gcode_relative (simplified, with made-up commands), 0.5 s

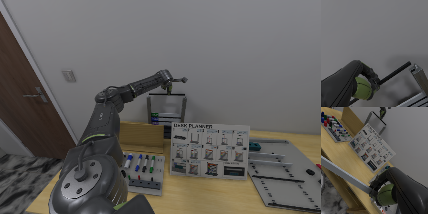R 433 -196 317, 0 1 -100, 41 91 1, 0, tips 15 41 124, 24 53 126, 6 54 125, -10 43 56, -22 42 51. L 567 626 335, 20 19 -96, -65 -71 -27, 0, tips 15 -41 123, 24 -54 125, 6 -54 125, -10 -43 56, -22 -41 51. Base. Head 53 31. Camera 77 73 676, 51 68 -52, 80 -60 0

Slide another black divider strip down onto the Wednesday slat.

T1 G91 G1 X-0.3 Y-0.1 Z0.1 A0.0 B0.0 C0.0 S0.2
T2 G91 G1 X-5.0 Y-2.3 Z-4.7 A12.1 B-7.7 C-0.2 S0.0
